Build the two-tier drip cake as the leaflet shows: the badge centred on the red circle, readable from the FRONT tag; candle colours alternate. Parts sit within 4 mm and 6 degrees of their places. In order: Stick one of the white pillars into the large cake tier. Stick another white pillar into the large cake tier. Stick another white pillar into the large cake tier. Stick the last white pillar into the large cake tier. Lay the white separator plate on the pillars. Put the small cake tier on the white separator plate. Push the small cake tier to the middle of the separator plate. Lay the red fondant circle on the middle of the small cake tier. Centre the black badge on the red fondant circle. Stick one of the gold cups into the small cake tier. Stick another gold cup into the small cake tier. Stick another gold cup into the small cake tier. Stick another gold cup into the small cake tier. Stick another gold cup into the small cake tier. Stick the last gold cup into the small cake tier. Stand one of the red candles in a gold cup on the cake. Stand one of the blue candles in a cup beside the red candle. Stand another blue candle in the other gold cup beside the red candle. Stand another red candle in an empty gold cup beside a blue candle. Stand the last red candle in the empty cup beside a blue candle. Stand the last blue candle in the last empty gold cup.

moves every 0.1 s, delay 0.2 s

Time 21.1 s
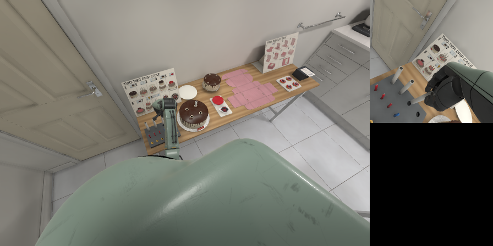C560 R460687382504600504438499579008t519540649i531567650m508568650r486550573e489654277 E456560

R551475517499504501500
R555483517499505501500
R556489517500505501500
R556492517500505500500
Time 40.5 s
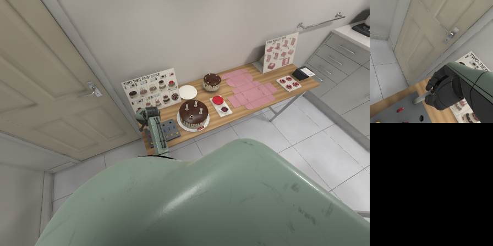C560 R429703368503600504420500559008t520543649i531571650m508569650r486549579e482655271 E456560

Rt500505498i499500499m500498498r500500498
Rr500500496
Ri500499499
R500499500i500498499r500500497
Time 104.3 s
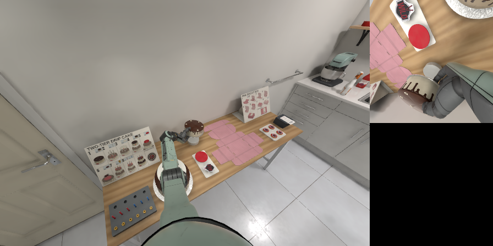C542 R509688435560500580500600500032t520524648i520597650m508554576r486552568e488635311 E513542

R500476499e500481499
R500477499e500481499
R500478499e500481499
R500477499e500481499
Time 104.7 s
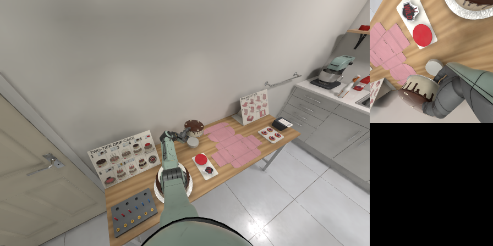C542 R509688435560500580500600500032t520524648i520597650m508554576r486552568e488635311 E513542

R500479498e500480499
R500482498e500478501
R500488499e500484502
R500494499
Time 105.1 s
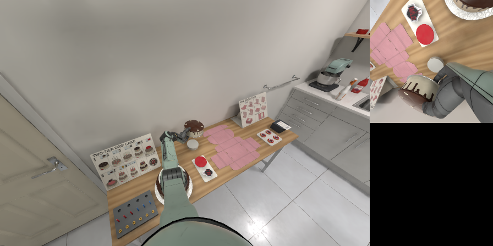C542 R509690435560500580500600500032t520524648i520597650m508554576r486552568e487635311 E513542

hold
hold
hold
hold
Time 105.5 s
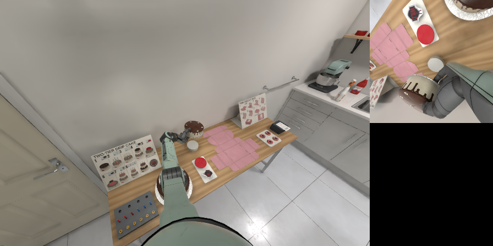C542 R508690435560500580500600500032t520524648i520597650m508554576r486552568e487634311 E513542

R498496495
R495497490502502499500
R490498482502504498500
R485498475502505498500
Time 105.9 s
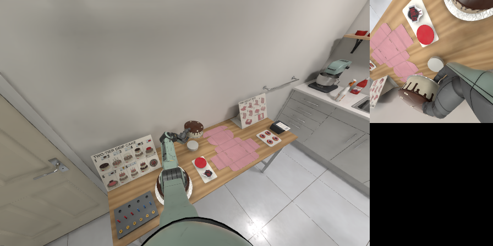C542 R507690433561501580500600500032t520524648i520597650m508554576r486552568e487636310 E513542

R480499465502506499500
R477499459502507499500
R475499455502508498500
R474499454502507498500
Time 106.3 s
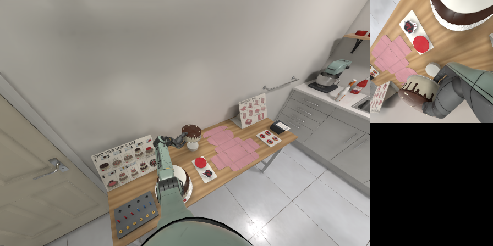C542 R499691419567501574499600499032t520524648i520597650m508554576r486552568e483644299 E513542

R474499454502507498500
R475500454502507498500
R475499454503506498500
R475500453502506498500
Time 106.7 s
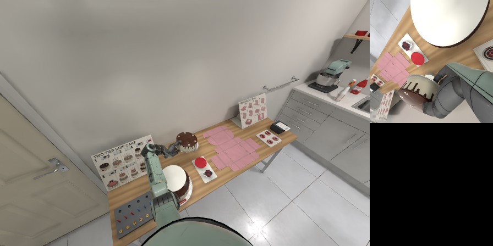C542 R488692399574501567499600500032t520524648i520597650m508554576r486552568e480651287 E513542

R475499453502506498500
R475500452502506498500
R476500453502505498500
R476500453501505498500
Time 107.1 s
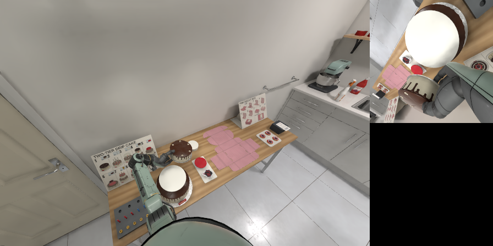C542 R477692378579500561499600500032t520524648i520597650m508554576r486552568e477656276 E513542

R476500453501505497500
R476501454502504497500
R477502454502504498500
R478502456501504498500
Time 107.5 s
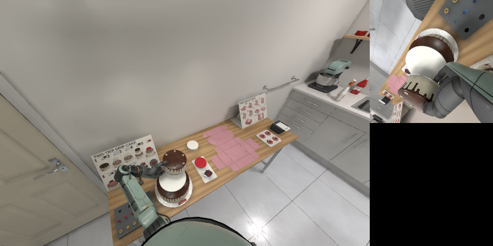C542 R466693358582500557500600501032t520524648i520597650m508554576r486552568e476658267 E513542

R482502463
R486503471501502498500
R492505482501502498500
R497506491
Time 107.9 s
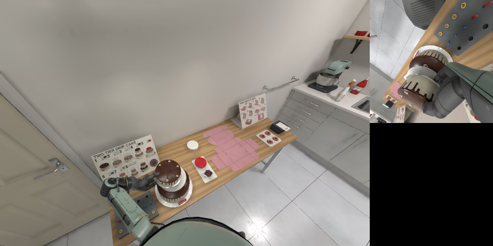C542 R457695341584500554499600501032t520524648i520597650m508554576r486552568e474659262 E513542

R500504497
hold
hold
hold
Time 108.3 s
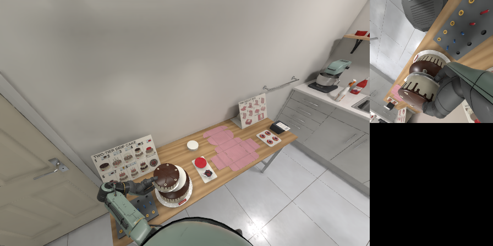C542 R456697339585500553500600501032t520524648i520597650m508554576r486552568e474659261 E513542

hold
hold
R500499500
hold
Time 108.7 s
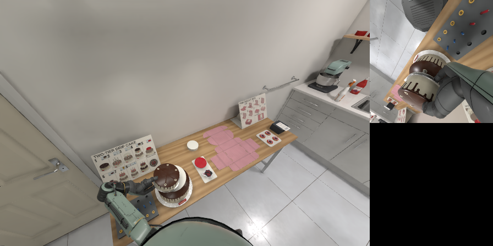C542 R456697339585500553500600501032t520524648i520597650m508554576r486552568e474659261 E513542

hold
R501498499501500498500
hold
hold
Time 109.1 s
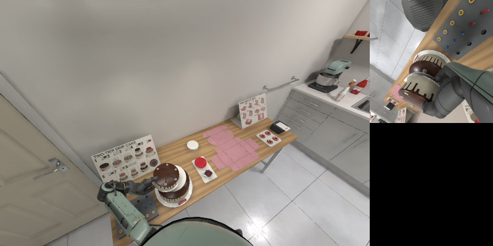C542 R456697339585500553500600501032t520524648i520597650m508554576r486552568e474659261 E513542

R500500499
R500502500500500499500
R501505500500500500500
R502508499500500501500
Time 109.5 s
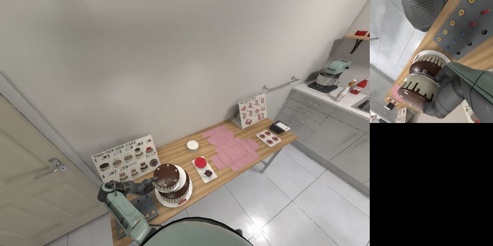C542 R456698339585500553500600500032t520524648i520597650m508554576r486552568e473659262 E513542

R502508499
R501506500500500499500
R500505500
R500505499
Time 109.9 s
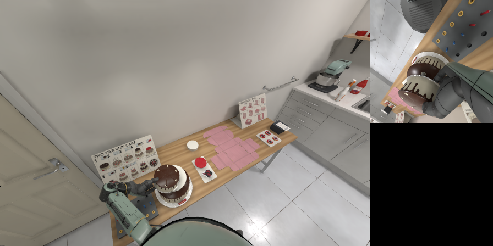C542 R457702339585503553498600499032t519524648i520597650m508554576r486552568e474659262 E513542

R501505499
R501504500
R500502500
hold
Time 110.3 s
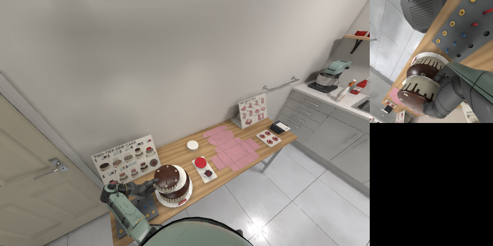C542 R457704339585501553499600500031t519525648i520596650m508554576r486552568e473659262 E513542

hold
R500500500499500502500t501514497i502479497
R501499500t500505499i500493499
R501497500t500499500i500501500
R500497500499500501500
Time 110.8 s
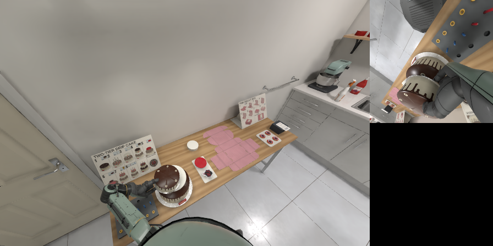C542 R457705339585502553498600499031t519524648i520596650m508554576r486552568e474659262 E513542

R500497500t500499500i501500500
R500496500t500499500
R500496500t500497500i500497500
R500497500t500491500i500499500m500499504r500498503
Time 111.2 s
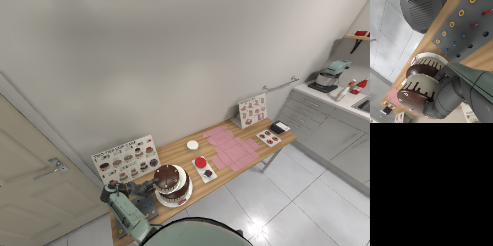C542 R457704339585503553497600498036t519523648i520604650m508554576r486552568e474659262 E513542

R500497500t500486501i500503501m500499508r501497507
R500496500t500484501i500506501m500498509r501497508
Ri500505500m500500507r501498508
Rt501493500i500502501m500500506
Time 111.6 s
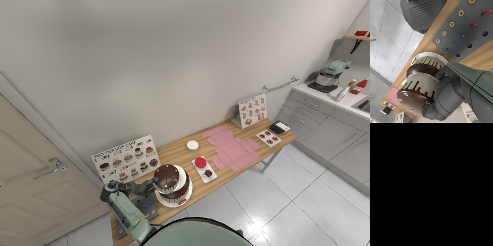C542 R457703340585503553497600498049t519513649i520610650m508552582r486549572e474659262 E513542

Rr500500503
Ri500497501
Ri500494501r500500501
Ri500493501
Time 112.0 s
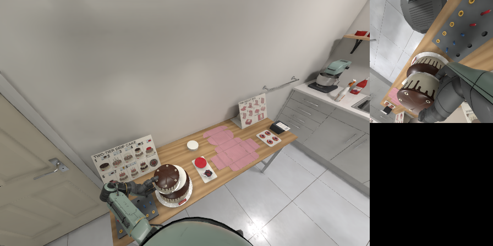C542 R457702339585503553497600499062t520503649i520618650m508552589r487548579e474659262 E513542

Ri500493501
hold
Ri500493500
hold
Ri500494500
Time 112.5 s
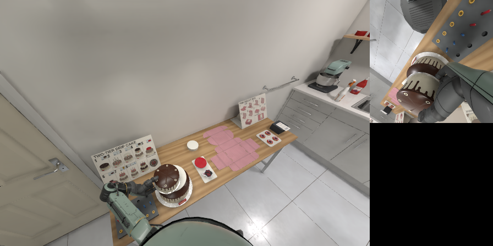C542 R457702339585503553497600499061t520503649i519615650m508552589r487548579e474659262 E513542

Ri500494501
hold
Ri500493501
R500501500i500493501
R500502500
R500502500
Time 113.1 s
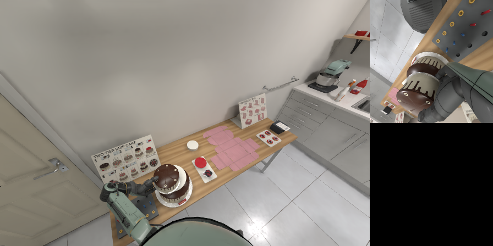C542 R457702340585503553497600499060t520503649i519613649m508552589r487548579e474659262 E513542

R500503499
R500503499
R500504500i500496501
R500504500
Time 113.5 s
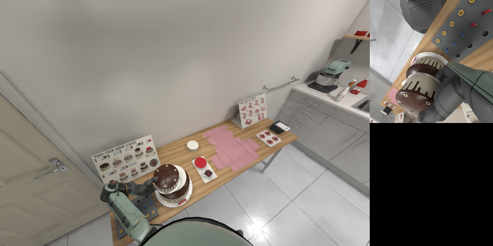C542 R457704339585503553497600499058t520503649i519610650m508552589r487548579e474659262 E513542

R500504499i501499501
R497503498i500503500
R494501496i500504499
R489500493499500501500i500502499
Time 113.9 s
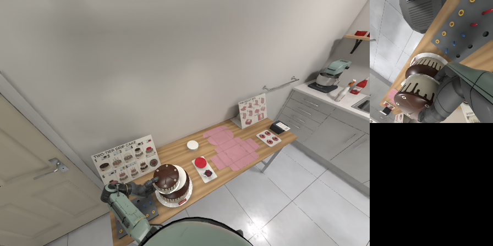C542 R456706339585503553497600499057t520503649i520607651m508552589r487548579e473659262 E513542

R485500490
R483500489500500501500i500499500
R484498490500500502500i500499500
R491489494497500505500
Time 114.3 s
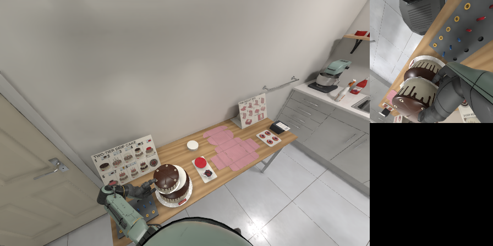C542 R451706336584504553497600498058t520503649i520610650m508552589r487548579e470658262 E513542

R500481499495500507500
R504482502495500507500
R504487503497501505500
R502494501
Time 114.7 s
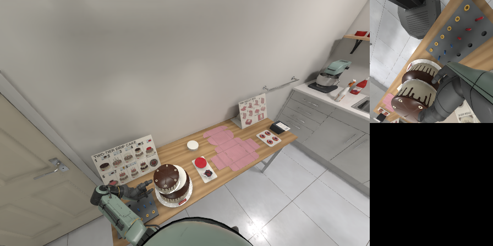C542 R448701334584514553488599493058t520503649i520609650m508552589r487548579e472659261 E513542

R500498500500500500500
hold
hold
hold
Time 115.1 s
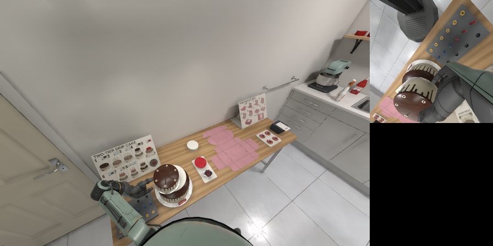C542 R449699334583517553485598491058t520503649i520609650m508552589r487548579e473659261 E513542

hold
R500501501
hold
R500500501
